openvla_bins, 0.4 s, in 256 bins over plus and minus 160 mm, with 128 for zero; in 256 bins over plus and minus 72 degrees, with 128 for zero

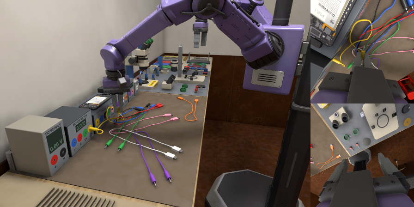R 258 -337 1259, 0 93 37, 54 -31 78, 94. L -140 19 830, 0 92 40, 98 -8 19, 10. Base. Camera 412, 0 -93 -37

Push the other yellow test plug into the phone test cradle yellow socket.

128 128 128 128 128 128 254 120 134 112 126 68 103 1 128 128 128
